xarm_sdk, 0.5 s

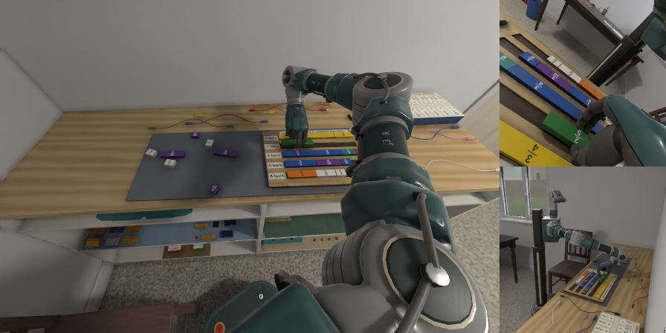R 451 -466 46, -6 2 -100, -87 48 6, 21, tips 15 29 124, 23 65 125, 6 64 125, -10 44 55, -22 42 50. Base. Head -32 52. Camera 117 -45 544, 52 -32 -79, -53 -85 0
arm.set_servo_cartesian([451.2, -465.6, 46.5, 176.5, -0.7, -118.8])
arm.set_gripper_position(184)
arm.move_thumb(14.9, 28.8, 123.7)
arm.move_index(23.4, 64.7, 124.7)
arm.move_middle(6.3, 64.5, 124.6)
arm.move_ring(-9.7, 43.5, 55.4)
arm.move_little(-22.0, 41.7, 50.3)
base.move(0.0, 0.0, 0.0)
head.move(-32.0, 52.1)

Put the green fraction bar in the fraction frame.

arm.set_servo_cartesian([452.1, -463.2, 35.6, 176.6, -0.7, -118.7])
arm.set_gripper_position(62)
arm.move_thumb(14.9, 30.9, 123.2)
arm.move_index(23.4, 64.3, 124.3)
arm.move_middle(6.3, 63.6, 124.2)
arm.move_ring(-9.8, 43.7, 55.2)
arm.move_little(-21.7, 41.7, 50.3)
